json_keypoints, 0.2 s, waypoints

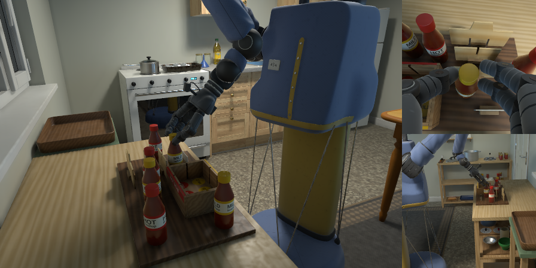R 677 -37 143, 64 -24 -73, -34 -94 2, 29, tips 0 -27 177, 15 25 178, -15 25 178. Base. Camera 1108 639 443, -58 -74 -35, -78 63 -3
{"arm": {"points": [600.0, -7.6, 229.9, 685.2, -13.9, 142.2, 668.8, -59.8, 143.1], "thumb": [0.0, -26.6, 176.7], "index": [15.2, 24.7, 177.9], "middle": [-15.2, 24.7, 177.9]}, "base": [0.0, 0.0, 0.000]}

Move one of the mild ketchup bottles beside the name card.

{"arm": {"points": [600.8, -6.5, 230.3, 684.1, -16.7, 141.9, 669.8, -56.9, 143.3], "thumb": [0.0, -24.9, 176.7], "index": [15.2, 19.7, 177.9], "middle": [-15.2, 19.7, 177.9]}}
